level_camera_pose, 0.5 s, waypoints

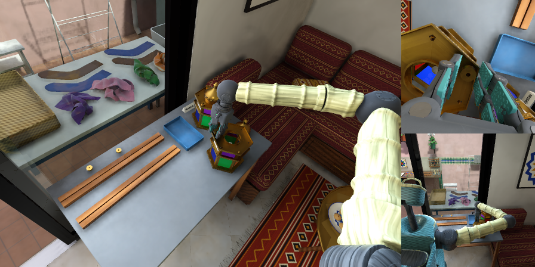R 176 755 645, 0 100 0, -70 0 72, 33. Base. Camera 948, 10 77 63, 99 -13 0
R544689411500600500430500572033 B500500500

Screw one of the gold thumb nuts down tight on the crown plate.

R544689411500600500402500480033
